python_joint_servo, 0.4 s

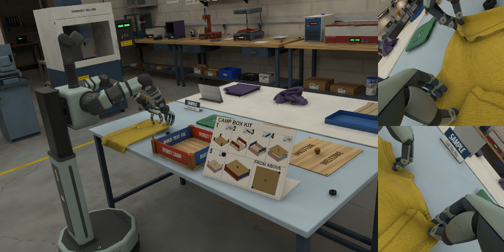R joints 110 23 41 88 27 5 -32, 596 -130 843, -9 9 -99, 98 18 -7, 0, tips 13 30 105, 17 43 106, 2 42 106, -10 39 102. L joints 96 15 50 68 17 -12 -65, 608 34 814, -7 -8 -99, -71 71 0, 32, tips 13 -17 104, 18 -62 105, 4 -62 105, -11 -62 102. Torso joints 707. Base. Camera -663 -1948 1613, 58 74 -34, 76 -64 -10
right.servo_j([1.915, 0.400, 0.722, 1.527, 0.467, 0.086, -0.551])
right.gripper.move(0.000)
right.move_thumb(0.013, 0.030, 0.105)
right.move_index(0.017, 0.043, 0.106)
right.move_middle(0.002, 0.042, 0.106)
right.move_ring(-0.010, 0.039, 0.102)
left.servo_j([1.680, 0.264, 0.873, 1.195, 0.298, -0.213, -1.136])
left.gripper.move(0.032)
left.move_thumb(0.013, -0.017, 0.104)
left.move_index(0.018, -0.062, 0.105)
left.move_middle(0.004, -0.062, 0.105)
left.move_ring(-0.011, -0.062, 0.102)
torso.move(0.707)
base.move(0.000, 0.000, 0.000)

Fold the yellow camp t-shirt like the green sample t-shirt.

right.servo_j([1.914, 0.414, 0.709, 1.502, 0.452, 0.061, -0.575])
right.move_thumb(0.015, 0.054, 0.095)
right.move_index(0.016, 0.027, 0.098)
right.move_middle(0.004, 0.036, 0.102)
right.move_ring(-0.011, 0.039, 0.102)
left.servo_j([1.675, 0.261, 0.873, 1.188, 0.297, -0.215, -1.137])
left.gripper.move(0.033)
left.move_thumb(0.013, -0.017, 0.105)
left.move_middle(0.003, -0.062, 0.105)
left.move_ring(-0.010, -0.062, 0.102)
